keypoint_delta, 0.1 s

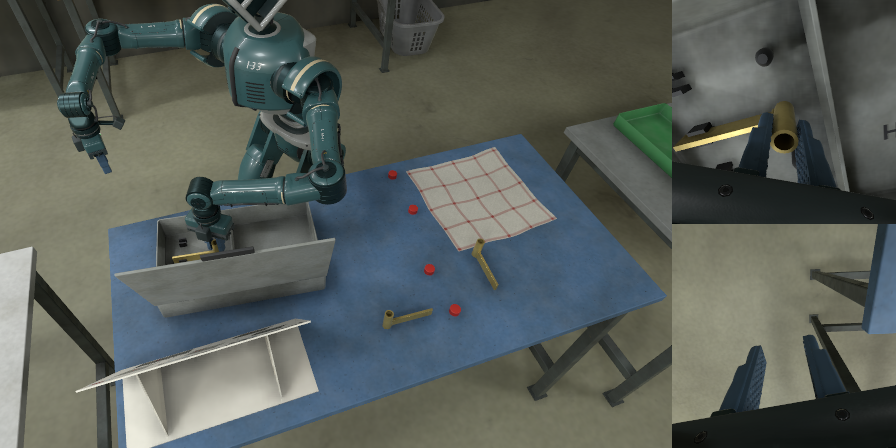R -651 951 993, 1 100 1, 50 0 -87, 37. L -305 1026 757, 0 100 -1, 96 0 -29, 22. Base. Camera 1075, 1 77 63, 100 -2 0

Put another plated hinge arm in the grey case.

R500500500 L500502500514500497485500506 B500500500
